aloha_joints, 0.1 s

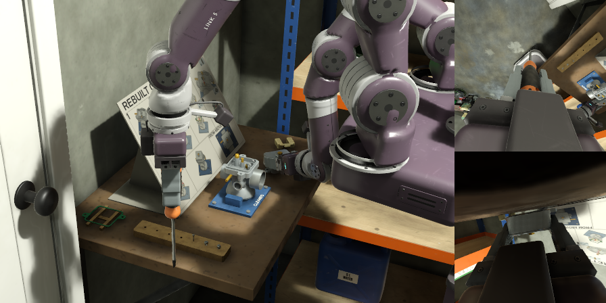R joints -26 59 78 53 55 -72 -170, 418 -209 35, 77 -49 -40, 54 84 0, 70. L joints 38 9 32 106 0 34 0, 321 391 280, -1 0 -100, 61 -79 0, 32. Torso joints 833. Base. Camera -231 1104 852, 46 -74 -48, -84 -54 3
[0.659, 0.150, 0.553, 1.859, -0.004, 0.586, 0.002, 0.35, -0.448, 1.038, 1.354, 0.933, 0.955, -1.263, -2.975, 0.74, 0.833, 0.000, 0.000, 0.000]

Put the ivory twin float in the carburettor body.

[0.659, 0.150, 0.553, 1.859, -0.004, 0.587, 0.002, 0.25, -0.451, 1.074, 1.341, 0.910, 0.958, -1.263, -2.975, 0.69, 0.833, 0.000, 0.000, 0.000]
